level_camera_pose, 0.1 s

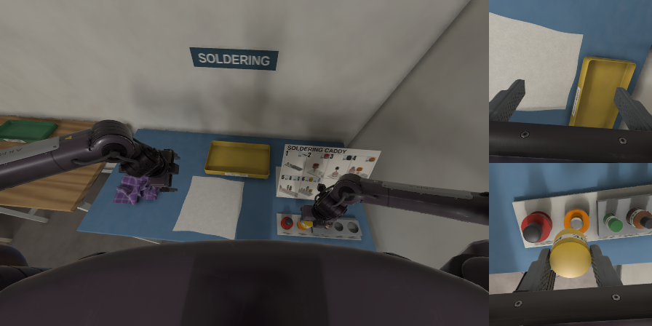R 267 699 163, -1 100 0, 100 1 -9, 47. L -259 534 294, 0 94 34, 0 -34 94, 110. Base. Head 0 57. Camera 841, 0 84 54, 100 0 0
R567675291499600500600501491047 L435634324500594534500466594110 B500500500 E500500

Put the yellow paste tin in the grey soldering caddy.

R580675290500600500600500506037
